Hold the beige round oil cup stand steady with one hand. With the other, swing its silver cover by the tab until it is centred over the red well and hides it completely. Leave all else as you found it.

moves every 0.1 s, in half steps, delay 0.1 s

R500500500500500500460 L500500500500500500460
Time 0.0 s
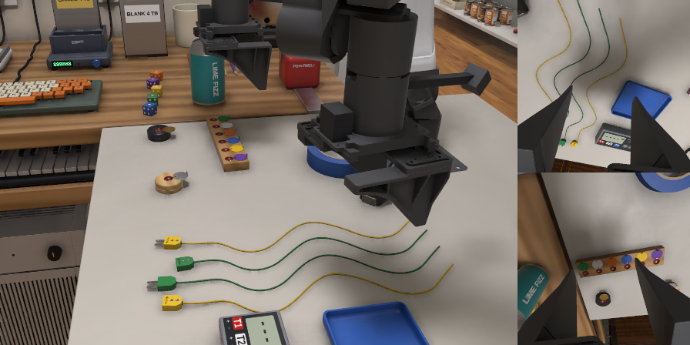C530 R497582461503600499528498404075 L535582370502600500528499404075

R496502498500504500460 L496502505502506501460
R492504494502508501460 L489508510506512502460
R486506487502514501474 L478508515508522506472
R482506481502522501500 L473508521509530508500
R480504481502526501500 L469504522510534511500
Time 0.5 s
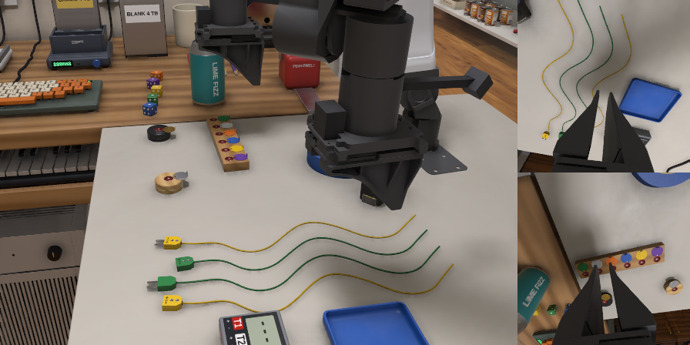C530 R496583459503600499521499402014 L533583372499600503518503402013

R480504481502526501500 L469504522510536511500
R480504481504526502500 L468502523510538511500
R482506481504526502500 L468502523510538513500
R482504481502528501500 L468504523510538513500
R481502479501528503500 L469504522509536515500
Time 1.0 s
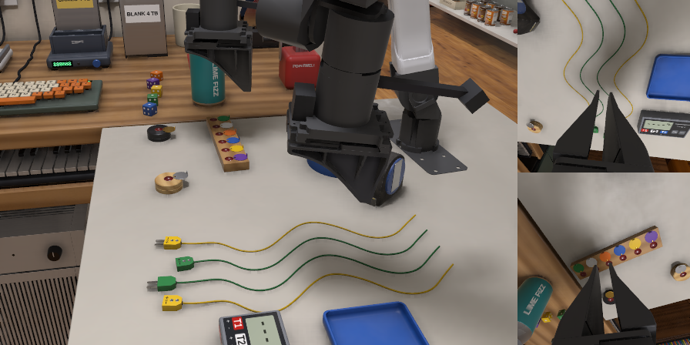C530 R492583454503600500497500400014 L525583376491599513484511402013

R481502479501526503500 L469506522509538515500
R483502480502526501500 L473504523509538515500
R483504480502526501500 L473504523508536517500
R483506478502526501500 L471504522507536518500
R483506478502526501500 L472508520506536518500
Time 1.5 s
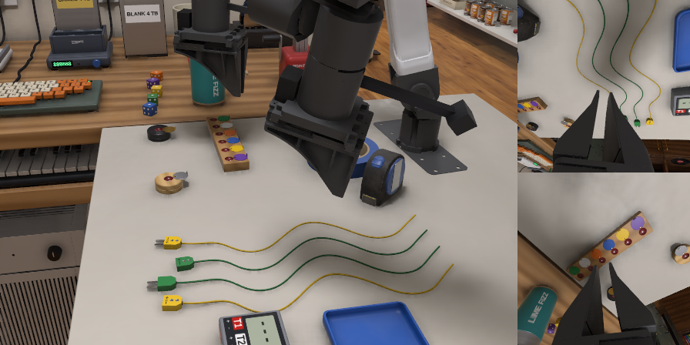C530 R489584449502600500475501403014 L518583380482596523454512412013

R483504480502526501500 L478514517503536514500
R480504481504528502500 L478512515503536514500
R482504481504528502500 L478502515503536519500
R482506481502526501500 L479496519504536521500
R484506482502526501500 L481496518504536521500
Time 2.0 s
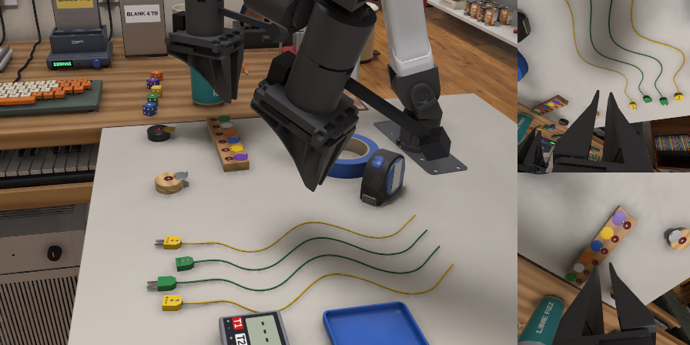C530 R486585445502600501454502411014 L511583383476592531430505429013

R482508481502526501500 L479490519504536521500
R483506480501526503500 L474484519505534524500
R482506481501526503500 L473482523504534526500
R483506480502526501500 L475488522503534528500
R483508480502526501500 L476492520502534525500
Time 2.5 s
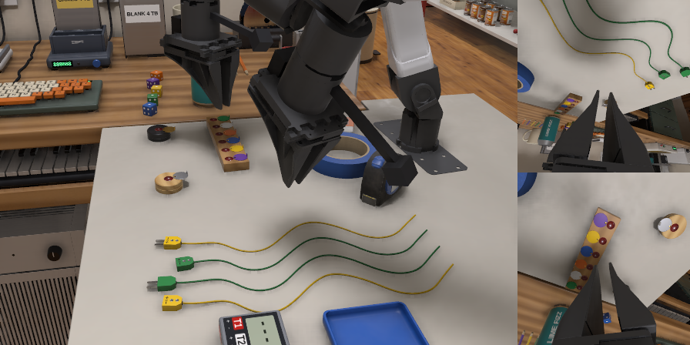C530 R483586440502600501435502424014 L505583386469587539413491451013

R483506478502526501500 L476492520502534525500
R485504480502526501500 L475492522502532527500
R485506480504526502500 L476496520500532526500
R484508482504526502500 L476496520499532528500
R484508482501524503500 L475492522499532528500
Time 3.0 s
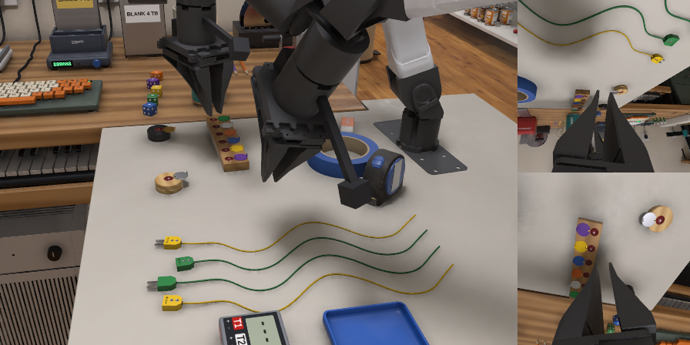C530 R481587436501600502420502439014 L498584390463580547407472475013

R482508481501526503500 L474502519497530527500
R482508481502526501500 L472516514496528524500
R483508480502526501500 L472524514496528524500
R483508480502524501500 L472520519496528524500
R485506480501524503500 L471518518495528526500
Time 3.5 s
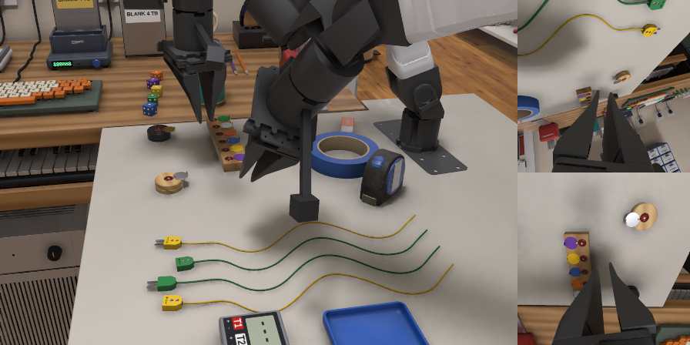C530 R478588431501600502409502458014 L491585393457573554413451497013

R483504480501526503500 L471522518493528525500
R485506480502526501500 L471528516492528525500
R485508478502526501500 L471526516492526525500
R487508479502524501500 L471524516493524525500
R485508480501524503500 L469520517494524528500
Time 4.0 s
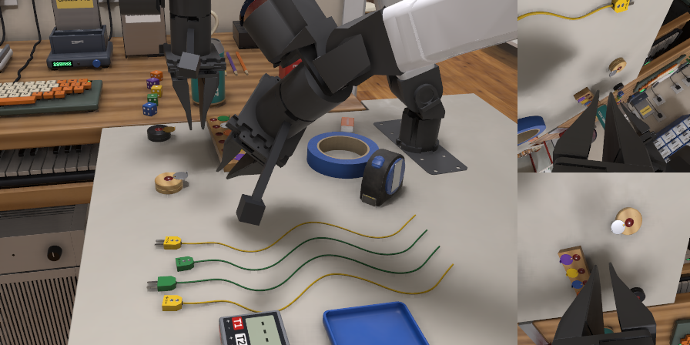C530 R475589427501600502403501478014 L484587398454565560428432518013

R485508480502524501500 L469522517494524530500
R484510482502526501500 L468522519492524529500
R485510480502526501500 L466522524492524529500
R484510482501526503500 L463518530493524532500
R488514482502522501500 L460512533496522531500
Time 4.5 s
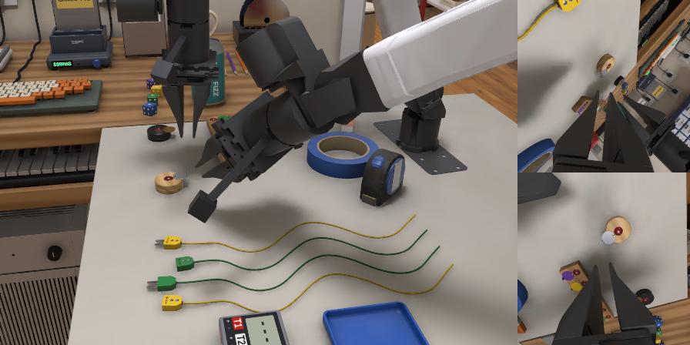C530 R472590422500600503400500499014 L476589404451556566453419534013

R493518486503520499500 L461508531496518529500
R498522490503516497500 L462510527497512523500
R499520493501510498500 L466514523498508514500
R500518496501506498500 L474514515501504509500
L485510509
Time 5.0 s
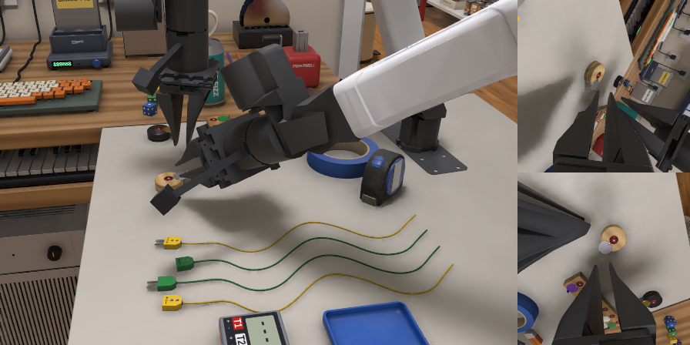C530 R471592420500600503401500510014 L469592410449550569470414540013

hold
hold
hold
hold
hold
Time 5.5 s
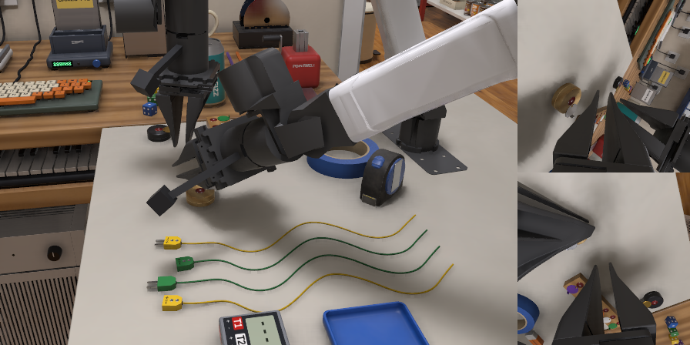C530 R471592420500600503401500510014 L469592410448550570470413540013

hold
hold
R515500491500496500500 L519492495499494502500
R530492480497492501500 L546480489497484501500
R547486472495486502500 L569472477498474499500
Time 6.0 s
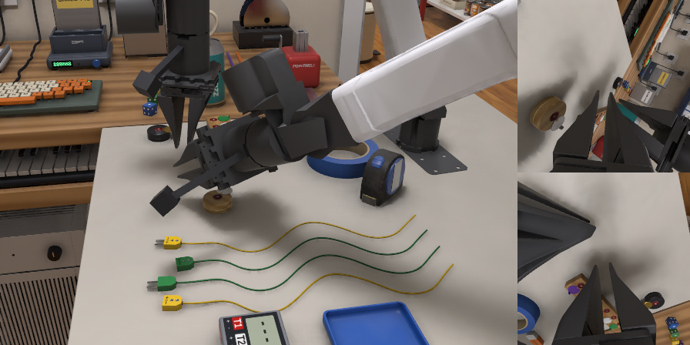C530 R473592418501600503400501508014 L473592409445551566468414540013

R555480467494484504500 L581458478499466502500
R555482467496484505500 L581454478501464507500
R552488470497486503500 L575460478503462508500
R541498476497490501500 L555490478503466508500
R529502484497492501500 L530518485502472505500
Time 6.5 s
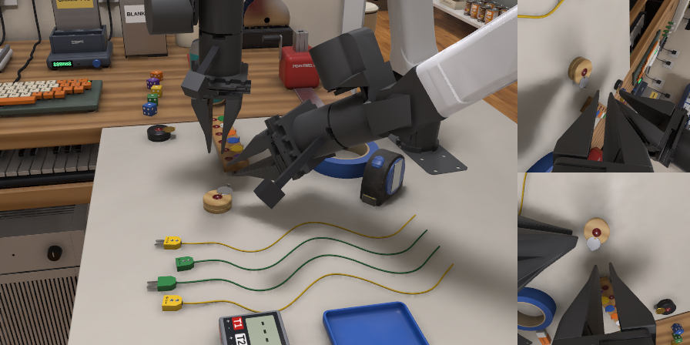C530 R485590412500600500400500497014 L490588403428551547459414530013

R517502490497496501500 L506522502503482503500
L484512517505490504500
L483508519
hold
L498506506
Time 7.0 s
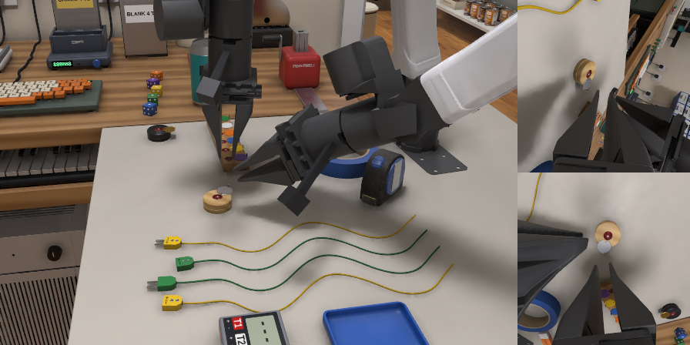C530 R487591411500600500400500495014 L490590404423549542458413525013

hold
R502496496 L498506506
R503506499500500500500 L493512501497498501500
R504516502503502497500 L490520498496496500500
R504520502503504497500 L491524501496498500500
R504522502503504497500 L491528501496498498500
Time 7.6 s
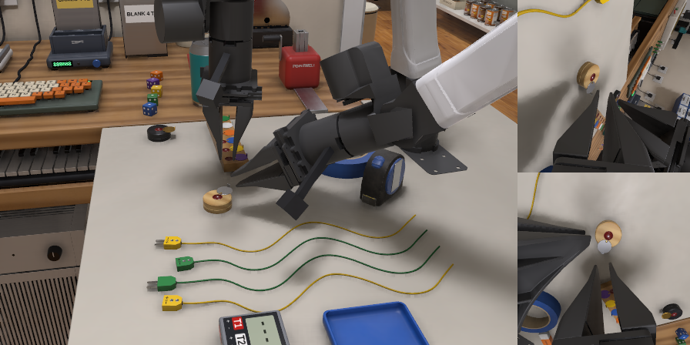C530 R487592411500600501400500497014 L489593403423550540458414527013

R504524500502504494500 L491530501496498498500
R504524500502504494500 L489530500496498500500
R504522502503504497500 L489526500
R504520502503504497500 L489524500
R502520501503504497500 L487518499501498503500
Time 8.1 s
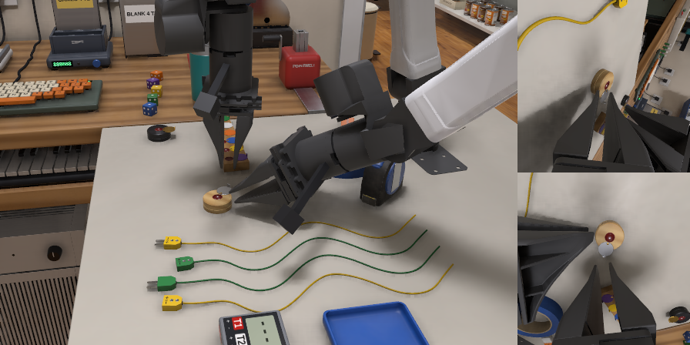C530 R488596412502600502400502500014 L488600404424552538456415529013

R503522499502504496500 L485514500503498503500
R504522500502504496500 L484512502504498506500
R504522500 L486512503504498506500
R504520500 L486512503
R503518499 L487512501503498503500
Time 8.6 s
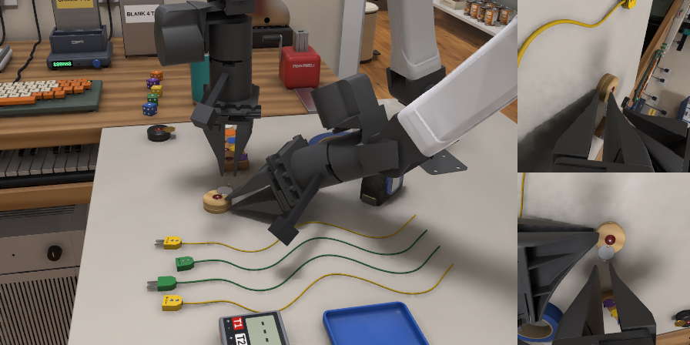C530 R488599412503600503400503502014 L486602405422549539458413527013

R503516499 L489510500
L494514498
L503528493496500494500
R504510500 L512546488492500488500
L523570482486502481500
L532590472482502475500
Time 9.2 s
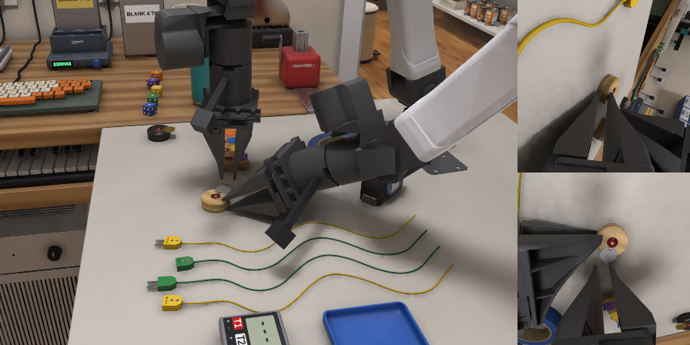C530 R488600412503600503400503502014 L486603406422548540459412525013

L534594471481502474500
L534594471
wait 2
R501514503 L534594471481500474497
R498518506499502497500
R498522504
R498522504
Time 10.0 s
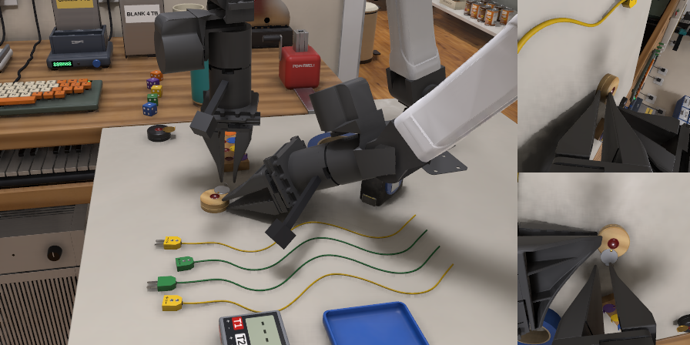C530 R487602412504600502400504503014 L486603406422547540460412525010

R500520504
R500516504499500497494
R496510505501500498500
R489506504500500500500
R486504503
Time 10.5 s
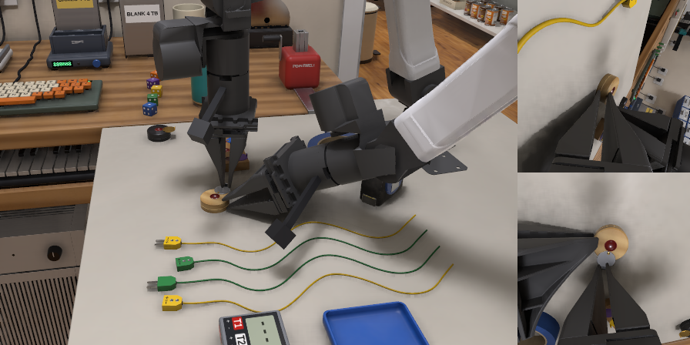C530 R486604413504600502400504503007 L486603406422547540460412525010

R483504504
R484504502
R484504502502500501503
R488502502502500501503
R491504501499500502496
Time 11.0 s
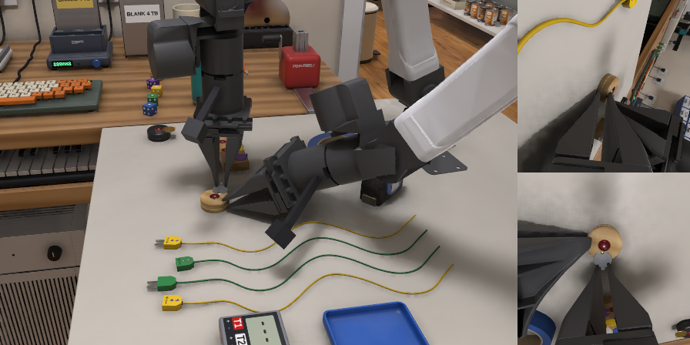C530 R484603413504600503400504503010 L486603406422547540460412525010

R495504502500494500500
R495504502500484500500
R493504501500472500500
R491504501498464499500
R491504501499460497500
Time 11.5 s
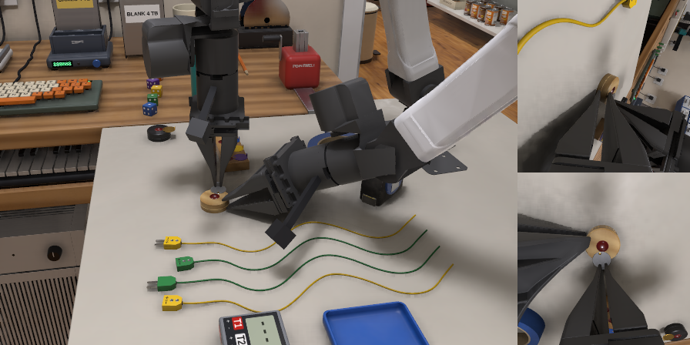C530 R483603413503600502401503487004 L486603406422547540460412525010

R491504501499458497500
R492504499499458497500
R493504495499456497500
R494504493499456497500
R494504493499458497500
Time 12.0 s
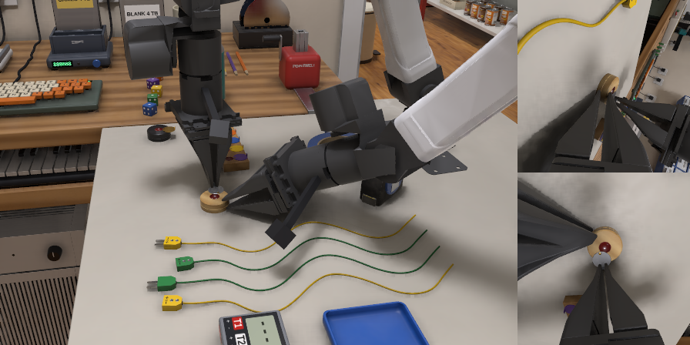C530 R482603412503600502412504453004 L486603406422547540460412525010

R492504492498458499500
R492504492498458499500
R494502493498458499500
R494502493499456497500
R495504491499456497500
